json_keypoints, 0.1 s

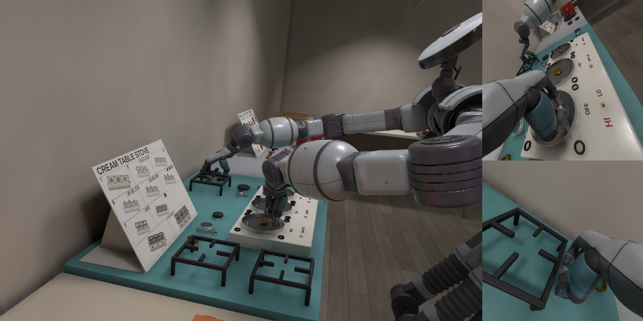R 972 -258 7, 0 0 -100, 100 0 0, 11, tips 24 36 133, 26 80 135, 9 54 93. L 615 242 57, 1 -3 -100, -34 94 -3, 0, tips 24 -43 132, 27 -69 135, 9 -56 79. Base. Camera 480 1355 532, 22 -95 -24, -97 -24 8
{"right": {"points": [972.1, -257.7, 127.1, 956.3, -257.5, 7.1, 987.5, -257.5, 7.0], "thumb": [23.6, 35.6, 133.1], "index": [25.9, 80.5, 134.8], "middle": [8.7, 53.9, 92.6]}, "left": {"points": [613.7, 245.6, 176.8, 611.8, 251.8, 56.5, 618.6, 233.0, 57.1], "thumb": [24.4, -42.7, 132.5], "index": [27.4, -69.0, 135.3], "middle": [8.8, -55.8, 79.1]}, "base": [0.0, 0.0, 0.000]}

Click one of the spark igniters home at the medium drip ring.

{"right": {"points": [972.1, -257.8, 126.8, 959.1, -257.6, 6.8, 984.7, -257.6, 6.8], "thumb": [23.6, 40.6, 133.1], "index": [25.9, 76.5, 134.8], "middle": [8.7, 53.9, 92.0]}, "left": {"points": [613.8, 245.5, 175.8, 611.8, 251.8, 55.5, 618.6, 233.0, 56.1], "thumb": [24.4, -43.7, 132.5], "index": [27.5, -68.0, 135.3], "middle": [8.8, -55.1, 79.7]}}
